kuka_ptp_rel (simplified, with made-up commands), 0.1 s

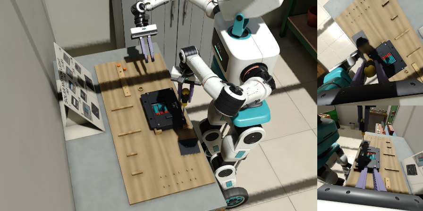R joints 76 68 -74 102 -49 72 -67, 427 -178 1048, -6 76 -64, 100 8 0, 20. L joints 126 37 -105 125 -62 80 147, 324 119 1069, 0 0 -100, 91 -42 0, 33. Torso joints 393. Base. Camera 665 1165 2312, -13 -63 -76, -98 20 0

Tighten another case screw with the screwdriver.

L: PTP_REL {A1 -0.22, A2 0.05, A3 -0.17, A4 0.19, A5 -0.34, A6 -0.22, A7 0.09}
L: GRIP(0.4)
